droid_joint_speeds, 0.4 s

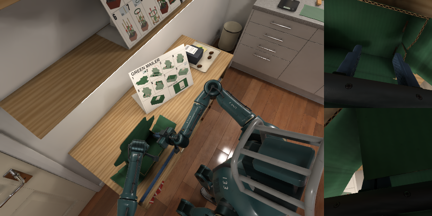R joints 97 21 -116 114 35 -76 110, 513 -47 899, 77 0 -64, 0 100 0, 2. L joints 98 32 -98 95 90 -82 63, 502 119 934, 12 -1 -99, 0 100 -1, 58. Torso joints 350. Base. Camera 247 281 1863, 30 -44 -85, -83 -55 0

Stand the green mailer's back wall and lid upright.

[0.01, 0.00, 0.01, 0.01, 0.01, 0.00, -0.01, 1.00, 0.15, 0.67, 0.26, 0.11, 0.37, 0.02, -0.57, 0.57, -0.006, 0.000, 0.000, 0.000]
